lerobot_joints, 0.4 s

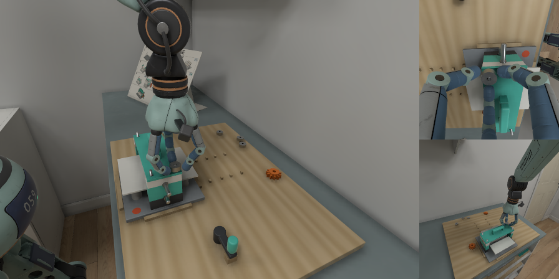R joints 19 22 117 3 36 -169, 403 -140 971, 0 0 -100, -84 54 0, 30, tips 0 -23 146, 20 11 146, -20 11 146. Torso joints 313. Base. Camera 308 -504 1237, 37 79 -49, 91 -41 3
{"j1.pos": 19.1, "j2.pos": 22.0, "j3.pos": 117.1, "j4.pos": 3.0, "j5.pos": 36.3, "j6.pos": -168.8, "grip.pos": 21, "thumb_x.pos": 0.0, "thumb_y.pos": -23.1, "thumb_z.pos": 146.3, "index_x.pos": 19.7, "index_y.pos": 11.1, "index_z.pos": 146.1, "middle_x.pos": -20.1, "middle_y.pos": 11.4, "middle_z.pos": 146.3, "t1.pos": 312.6, "forward.pos": 0.0, "left.pos": 0.0, "turn_left.pos": 0.0}

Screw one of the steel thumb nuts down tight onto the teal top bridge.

{"j1.pos": 19.1, "j2.pos": 22.0, "j3.pos": 117.1, "j4.pos": 3.0, "j5.pos": 36.3, "j6.pos": -166.8, "grip.pos": 16, "thumb_x.pos": 0.0, "thumb_y.pos": -21.1, "thumb_z.pos": 145.3, "index_x.pos": 17.7, "index_y.pos": 10.1, "index_z.pos": 145.1, "middle_x.pos": -18.1, "middle_y.pos": 10.4, "middle_z.pos": 145.3, "t1.pos": 312.6, "forward.pos": 0.1, "left.pos": 0.0, "turn_left.pos": 0.0}
